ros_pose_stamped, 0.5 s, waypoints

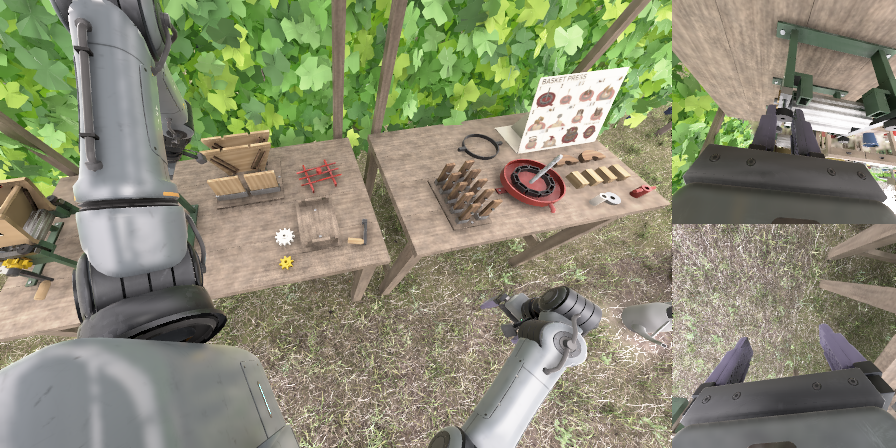R 628 -132 62, 0 0 -100, 0 100 0, 94. L -18 767 180, -56 22 -80, -36 -93 0, 24. Base. Head 57 60. Camera 196 56 744, 27 42 -87, 84 -54 0
right_pose: {position: {x: 0.6277, y: -0.1322, z: 0.0625}, orientation: {x: 0.000, y: 1.000, z: 0.000, w: 0.000}}
right_gripper: {position: 0.0940}
left_pose: {position: {x: -0.0177, y: 0.7666, z: 0.1800}, orientation: {x: -0.933, y: 0.172, z: 0.311, w: 0.059}}
left_gripper: {position: 0.0236}
base: {forward: 0.0000, left: 0.0000, turn_left: 0.000}
head: {pan: 0.999, tilt: 1.051}

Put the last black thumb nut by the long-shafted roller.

right_pose: {position: {x: 0.6274, y: -0.1324, z: 0.0625}, orientation: {x: 0.000, y: 1.000, z: 0.000, w: 0.000}}
left_pose: {position: {x: -0.0177, y: 0.7666, z: 0.1780}, orientation: {x: -0.936, y: 0.170, z: 0.304, w: 0.057}}
left_gripper: {position: 0.0000}
base: {forward: 0.0003, left: 0.0000, turn_left: -0.001}
head: {pan: 0.998, tilt: 1.051}
